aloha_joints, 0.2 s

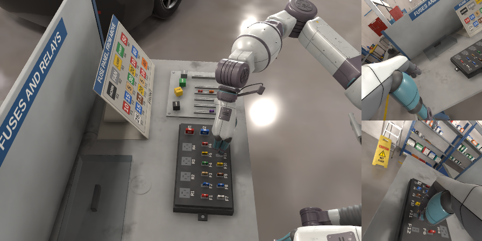R joints 142 65 -99 122 114 -51 -24, 614 -148 81, 3 9 -100, 26 96 10, 0, tips 21 47 153, 25 68 154, 9 56 78. L joints 151 70 -67 136 -85 101 -114, 501 248 288, 0 0 -100, -100 0 0, 119, tips 22 14 152, 30 -130 154, 6 -130 154. Torso joints 280. Camera 740 411 905, 1 -63 -77, -100 -4 1
[2.641, 1.219, -1.177, 2.375, -1.475, 1.761, -1.991, 1.00, 0.022, 0.014, 0.152, 0.030, -0.130, 0.154, 0.006, -0.130, 0.154, 2.477, 1.142, -1.725, 2.130, 1.996, -0.896, -0.424, 0.00, 0.021, 0.047, 0.153, 0.025, 0.068, 0.154, 0.009, 0.056, 0.078, 0.280]

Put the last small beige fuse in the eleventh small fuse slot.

[2.641, 1.220, -1.177, 2.375, -1.475, 1.760, -1.992, 1.00, 0.022, 0.014, 0.152, 0.030, -0.130, 0.154, 0.006, -0.130, 0.154, 2.460, 1.146, -1.727, 2.134, 1.984, -0.881, -0.428, 0.00, 0.022, 0.055, 0.150, 0.026, 0.060, 0.152, 0.009, 0.056, 0.078, 0.280]
